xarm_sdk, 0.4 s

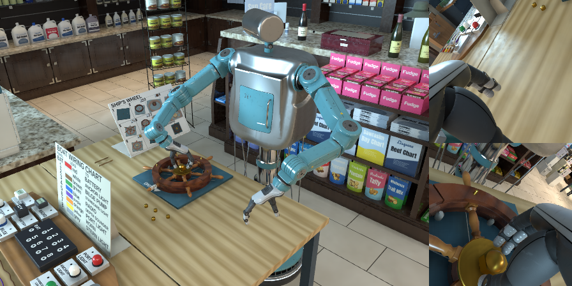R 452 -160 73, -1 1 -100, -74 67 1, 42, tips 15 18 124, 22 75 125, 4 75 125. L 539 381 120, 0 0 -100, -86 52 0, 96, tips 15 11 123, 21 -104 125, 4 -104 125. Base. Camera 1408 1042 991, -62 -63 -47, -71 71 -3
right.set_servo_cartesian([452.3, -160.0, 73.0, 179.5, 0.0, -132.4])
right.set_gripper_position(373)
right.move_thumb(14.7, 18.1, 124.2)
right.move_index(21.6, 75.2, 124.9)
right.move_middle(4.1, 75.2, 125.2)
left.set_servo_cartesian([539.4, 381.1, 119.7, -179.9, 0.0, -121.1])
left.set_gripper_position(850)
left.move_thumb(14.6, 10.7, 123.5)
left.move_index(20.9, -103.8, 124.7)
left.move_middle(4.2, -104.5, 125.5)
base.move(0.0, 0.0, 0.0)

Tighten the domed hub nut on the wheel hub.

right.set_servo_cartesian([452.4, -160.0, 73.1, 179.5, 0.0, -126.7])
right.set_gripper_position(284)
right.move_thumb(14.7, 23.1, 124.2)
right.move_index(21.5, 71.2, 124.9)
right.move_middle(4.1, 70.2, 125.2)
left.set_servo_cartesian([539.3, 381.0, 119.8, -179.9, 0.0, -121.1])
left.move_thumb(14.7, 10.8, 123.5)
left.move_index(20.8, -104.5, 124.9)
left.move_middle(4.3, -104.6, 125.5)
